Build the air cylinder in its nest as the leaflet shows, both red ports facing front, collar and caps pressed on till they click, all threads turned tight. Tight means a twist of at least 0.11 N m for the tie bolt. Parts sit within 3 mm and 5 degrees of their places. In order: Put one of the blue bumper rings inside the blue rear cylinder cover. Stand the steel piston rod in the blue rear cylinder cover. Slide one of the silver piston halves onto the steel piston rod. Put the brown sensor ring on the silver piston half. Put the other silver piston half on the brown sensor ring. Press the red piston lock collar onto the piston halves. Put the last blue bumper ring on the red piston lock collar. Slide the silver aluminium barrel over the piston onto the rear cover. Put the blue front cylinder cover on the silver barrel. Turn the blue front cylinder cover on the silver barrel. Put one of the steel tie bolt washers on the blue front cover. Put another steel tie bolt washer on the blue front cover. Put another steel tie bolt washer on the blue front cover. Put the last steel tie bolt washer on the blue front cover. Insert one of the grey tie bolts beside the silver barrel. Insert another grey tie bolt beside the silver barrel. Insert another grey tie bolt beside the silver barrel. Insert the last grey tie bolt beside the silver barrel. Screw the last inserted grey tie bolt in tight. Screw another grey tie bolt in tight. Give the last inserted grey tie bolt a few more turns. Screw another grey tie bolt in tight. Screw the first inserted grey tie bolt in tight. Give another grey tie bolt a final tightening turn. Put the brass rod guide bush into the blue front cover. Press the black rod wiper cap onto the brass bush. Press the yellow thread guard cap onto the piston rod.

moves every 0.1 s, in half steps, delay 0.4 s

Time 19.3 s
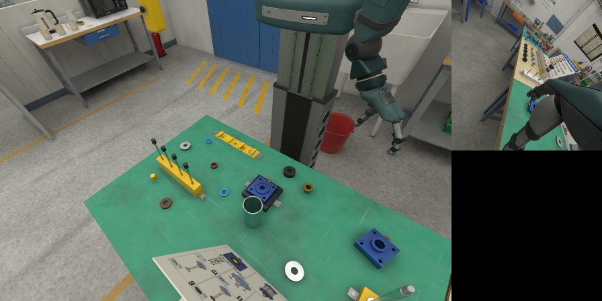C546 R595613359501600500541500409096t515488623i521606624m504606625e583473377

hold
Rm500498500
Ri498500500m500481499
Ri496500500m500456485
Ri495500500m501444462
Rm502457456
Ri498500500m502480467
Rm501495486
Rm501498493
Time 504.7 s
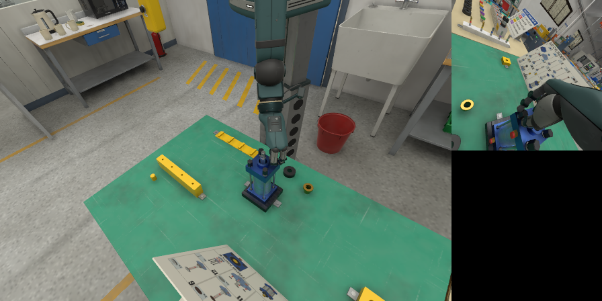C546 R526620348500600500496500400000t505538624i525554625m506545574e524486410

Rt507506498i496496498
R496500500t507506497i495496498
Rt507506497i496495498
hold
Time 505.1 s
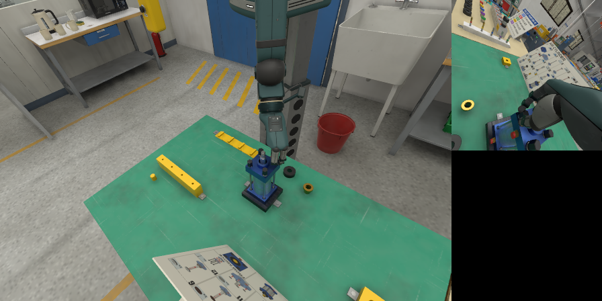C546 R527620348500600500496500400000t510536625i523555625m506545574e525485410

Rt499494501i498506501
Rt498491501i498510501
Rt498490501i498511501
R496500500t495494500i501506500
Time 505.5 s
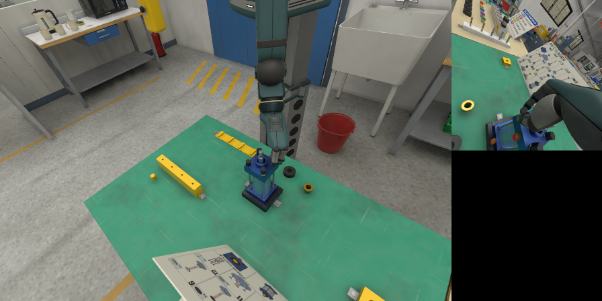C546 R527620348500600500496500400000t518539623i517554624m506545574e525485410

R500500500t491498500i507501500
Rt487503500i512497500
Rt487506500i511494500
Rt493508500i506493500
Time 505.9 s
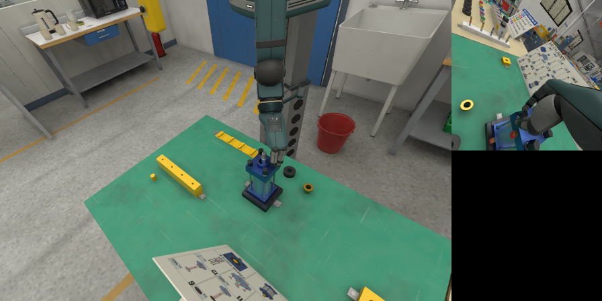C546 R526620348500600500496500400008t517531624i515562625m506545574e524485410

Rt501509500i500492500
Rt507510499i496490498
Rt508509499i495491498
Rt508505500i496495499
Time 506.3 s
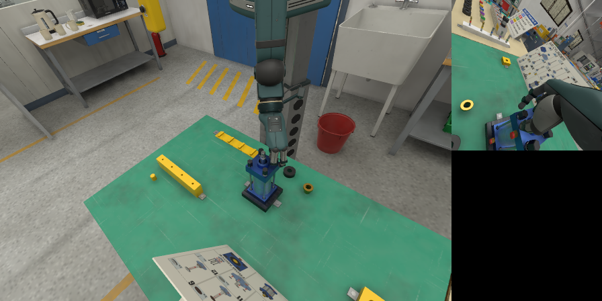C546 R526620348500600500496500400006t503532624i528560625m506545574e524486410

Ri497496498
Rt508504499i496497498
Rt509505498i496497498
Rt508506497i495497498
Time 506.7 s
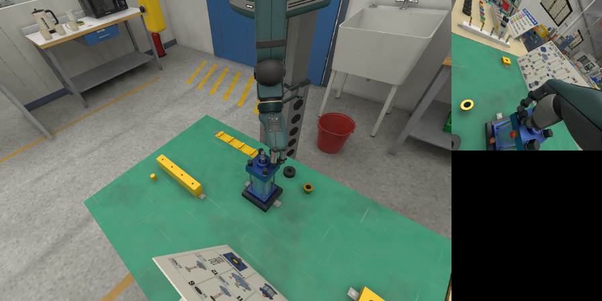C546 R526620348500600500496500400000t505538624i525553625m506545574e524486410

Rt508506497i496496498
R494500500i496495498
Rt506506498i497495498
hold
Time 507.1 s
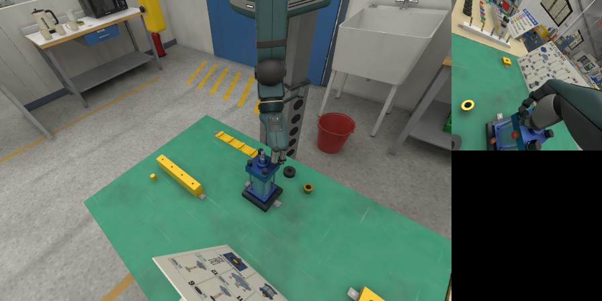C546 R527620348500600500496500400000t510536625i522555625m506545574e525486410

R496500502t499500499i499501500
Rt498493501i499508502
Rt498490501i498512502
hold
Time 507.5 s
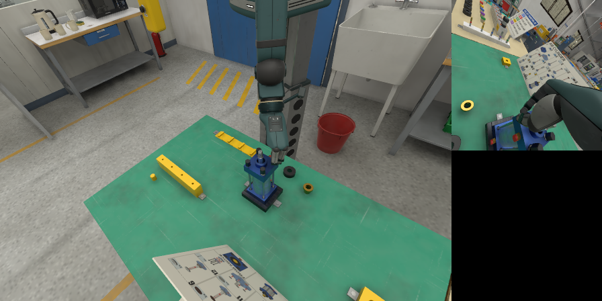C546 R526620348500600500496500400000t518538623i517553624m506545574e525485410

R498500500
Rt498498500i500502500
R502500500i501501500
Rt501500500i500499500
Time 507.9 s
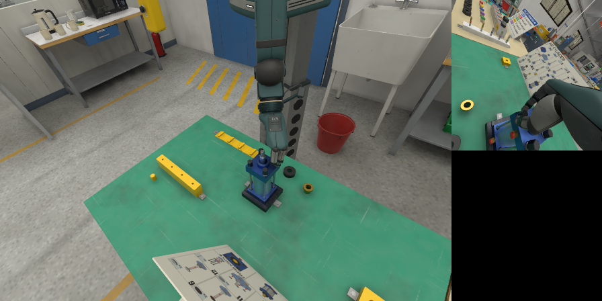C546 R526620348500600500496500400007t517531624i515562626m506545574e524485410

Rt500500501i500501500m500499500
hold
Rt499500500
Rt499506500i500494500
Rt499507500
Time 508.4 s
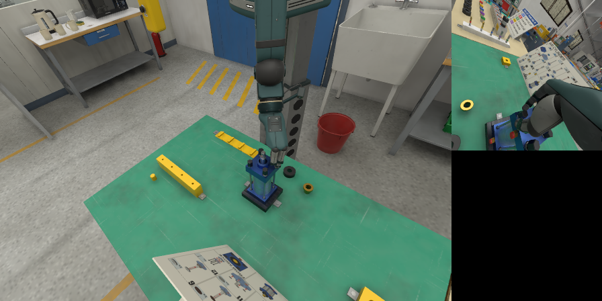C546 R526620348500600500496500400011t516528624i515564626m506545574e524485410

Ri501493500
Rt500506500i501495500
Rt501504498i501495498
Rt501508497i501491497m500499497
Rt501508497i501490497m500500497
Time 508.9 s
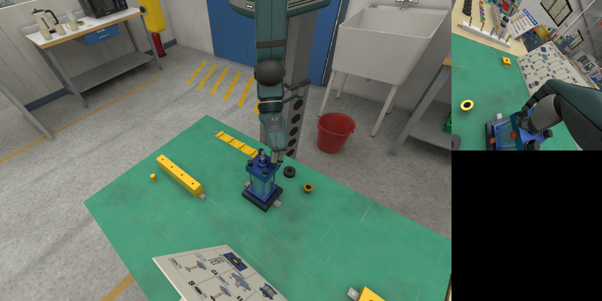C546 R526620348500600500496500400005t515533625i515561626m507544574e524485410

Rt501509497i501490497m500500497
Rm500500497
Rm500500497
Rm500500497
hold
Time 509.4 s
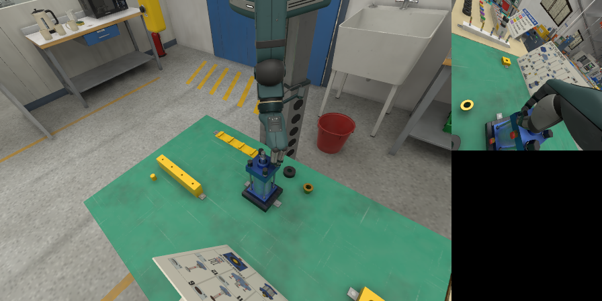C546 R526620348500600500496500400002t515534624i516559626m507544572e524486410

Rm500500497
hold
hold
Rm500500497
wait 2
Rt502509498m500501498
hold
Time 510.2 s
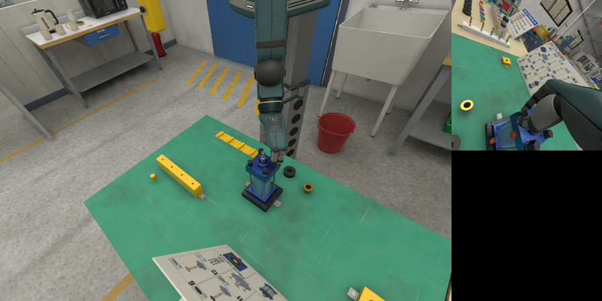C546 R526620348500600500496500400002t515534624i516559626m507544566e524486410

hold
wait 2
R498498502
hold
hold
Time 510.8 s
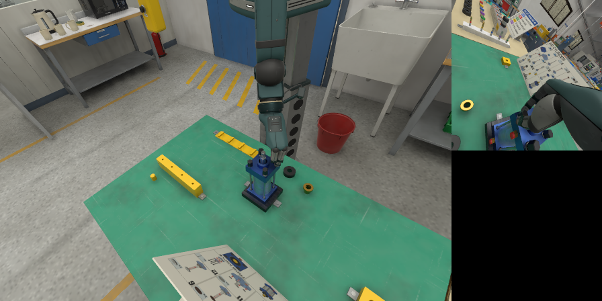C546 R526620348500600500496500400003t515534625i516559626m507545563e524485410

Rt501508498i501492498m500500501
Rt500499500i500501500m500500502
Rt500495500i501505500
Rt497496500i503504500m500500503
Rt492499500i507501500
Rt489503500i510497500m500500502
Rt490506500i510494500m500500502
Rt496507500i505494500
Rt502508500i499492499
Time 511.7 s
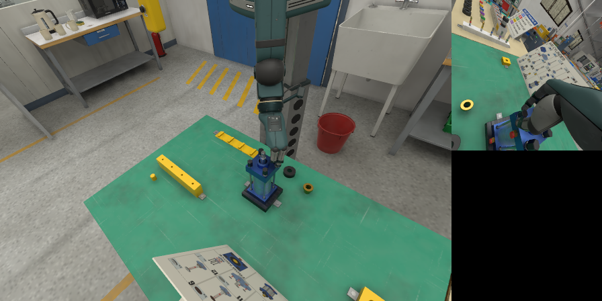C546 R526620348500600500496500400008t515531625i517563626m507545565e524485410

Rt507510499i495490498m500500501
Rt509506500i495492498
Rt508505499i496494498
Rt508505499
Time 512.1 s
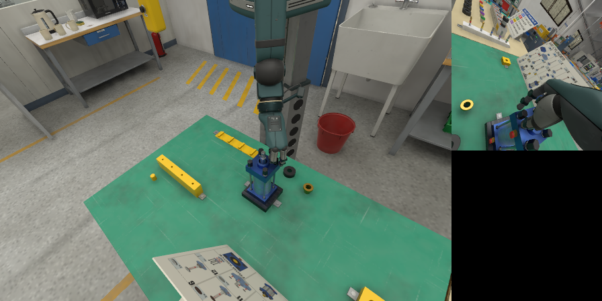C546 R526620348500600500496500400000t503536625i528557626m507545568e524485410

Rt508506498i496494497m500500501
Rt507507498i496494497
Rt507507497i495494497
Rt508507497i496494497
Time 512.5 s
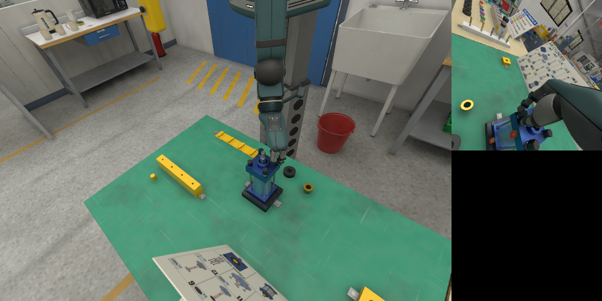C546 R526620348500600500496500400000t507537625i524555626m507545568e524485410

R494500500i496493497
Rt507509497
Rt500497500i498505501
Rt498493501i499509502
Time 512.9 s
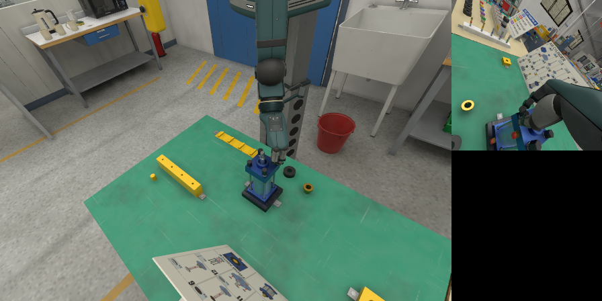C546 R527620348500600500496500400000t511536625i521556626m507545569e525485410

Rt498491501i499511502
Rt496494500
R500500502t493498500i505501500
Rt488502500i509498500
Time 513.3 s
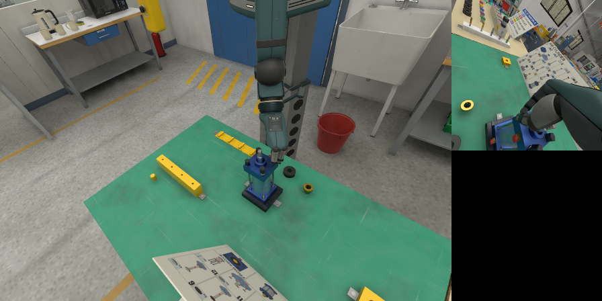C546 R526620348500600500496500400000t519537624i516555625m507545569e525485410

Rt487506500i511495500
R500500500t492507500i508494500
Rt499508500i502492499
Rt506509499i497490498
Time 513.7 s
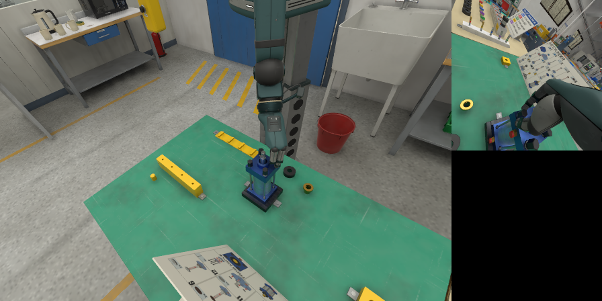C546 R526620348500600500496500400010t513530625i518563626m507545569e524485410

Rt508510499i495490497
Rt508505499i496494498
Rt508505499i496495498
Rt508505499i496495498
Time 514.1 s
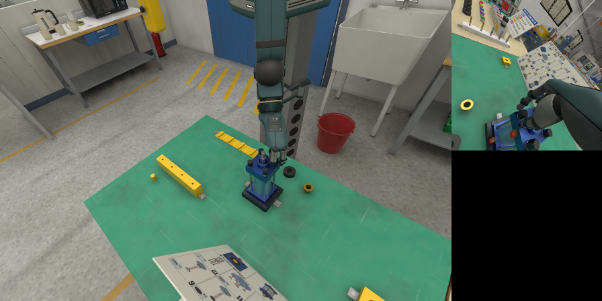C546 R526620348500600500496500400000t503536625i528557626m507545569e524485410

Rt508506498i496495497
Rt507507498i496495498
R494500500t507507497i496494497
Rt507507498i496494498
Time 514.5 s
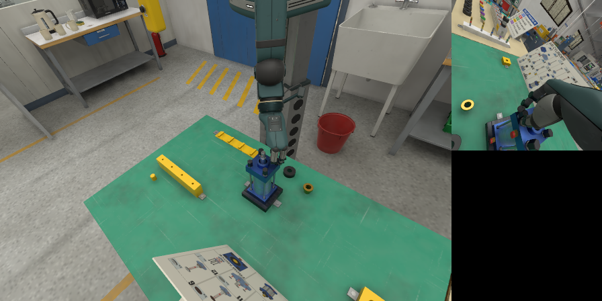C546 R526620348500600500496500400000t508537625i524555626m507545569e524485410

Rt507507497
hold
Rt499495500i498507501
Rt498491501i498511501
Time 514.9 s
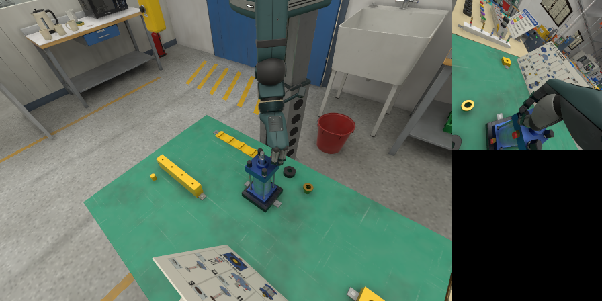C546 R527620348500600500496500400000t512536625i519556626m507545569e525485410

Rt497491501
Rt493495501i502506501
R500500500t490500500i508500500
Rt487504500i511496500
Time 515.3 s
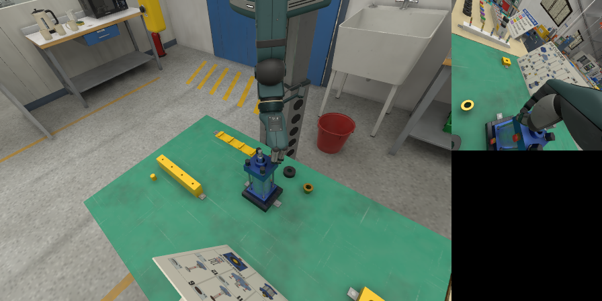C546 R526620348500600500496500400000t518537624i517555625m507545569e525485410

Rt489506500i510494500
Rt496507500i504493500
Rt503509499i498491498
Rt508510499i495490498
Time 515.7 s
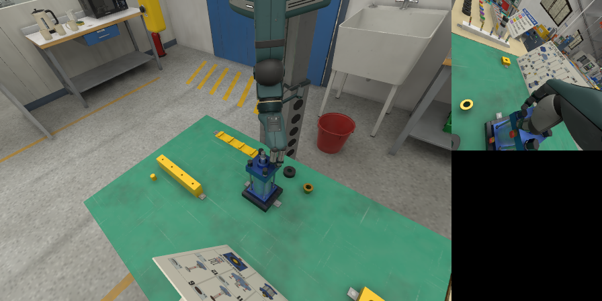C546 R526620348500600500496500400009t510530625i521563626m507545569e524485410

Rt509506499
Ri496494498
Rt508505499
Rt509505498i496495497
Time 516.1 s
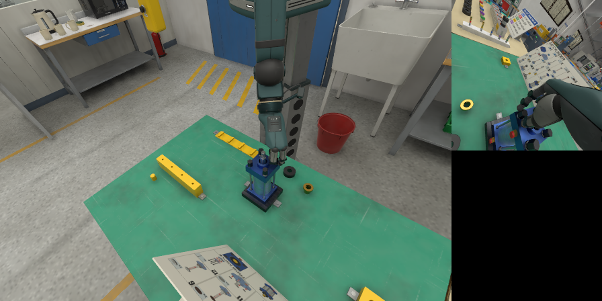C546 R526620348500600500496500400000t505538625i526555626m507545569e524485410

Rt509506498i496494497
Rt507507497i495494497
Rt507508498
Ri497494498
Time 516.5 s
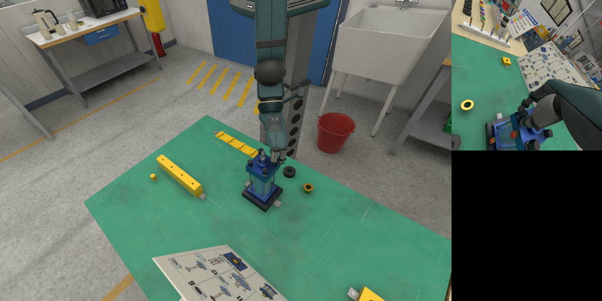C546 R526620348500600500496500400000t508537625i524555626m507545569e524485410

R494500502t507509497
Rt500497500i497504501
Rt498493500i497508501
Rt498491501i498510501
